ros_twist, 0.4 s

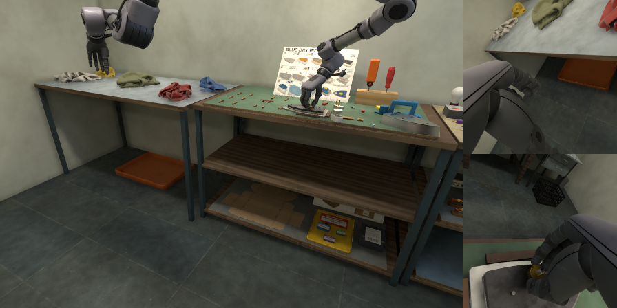R 169 -384 833, 0 0 -100, 12 99 0, 18, tips 15 31 124, 22 63 125, 5 64 125, -11 40 62, -27 38 56. L 592 425 985, 0 0 -100, -100 0 0, 96, tips 15 12 123, 26 -105 124, 5 -106 125, -16 -106 122, -40 -102 103. Base. Camera -694 491 1141, 80 -43 -43, -47 -88 1

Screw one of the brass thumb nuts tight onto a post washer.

right_twist: {linear: {x: -0.002, y: 0.005, z: -0.004}, angular: {x: 0.00, y: 0.00, z: -1.80}}
right_gripper: {position: 0.002}
right_thumb: {thumb_x: 0.000, thumb_y: 0.012, thumb_z: -0.007}
right_index: {index_x: -0.002, index_y: -0.010, index_z: -0.003}
right_middle: {middle_x: 0.000, middle_y: -0.004, middle_z: -0.002}
right_ring: {ring_x: 0.000, ring_y: 0.003, ring_z: -0.008}
right_little: {little_x: 0.000, little_y: 0.002, little_z: -0.004}
left_twist: {linear: {x: 0.000, y: 0.000, z: 0.000}, angular: {x: 0.00, y: 0.00, z: 0.00}}
left_gripper: {position: 0.096}
left_thumb: {thumb_x: 0.000, thumb_y: 0.000, thumb_z: 0.000}
left_index: {index_x: 0.000, index_y: 0.000, index_z: 0.000}
left_middle: {middle_x: 0.000, middle_y: 0.000, middle_z: 0.000}
left_ring: {ring_x: 0.000, ring_y: 0.000, ring_z: 0.000}
left_little: {little_x: 0.000, little_y: 0.000, little_z: 0.000}
cmd_vel: {linear: {x: 0.000, y: 0.000}, angular: {z: 0.000}}
